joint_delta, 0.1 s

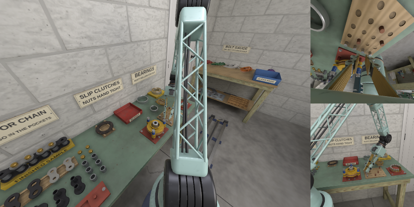R joints 55 41 111 8 68 6, 357 -393 66, -25 59 -77, -92 -39 0, 25. Torso joints 27. Base. Camera 36 144 670, 51 -60 -61, -76 -65 0

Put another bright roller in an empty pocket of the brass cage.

R500502500500497499500 B500500500
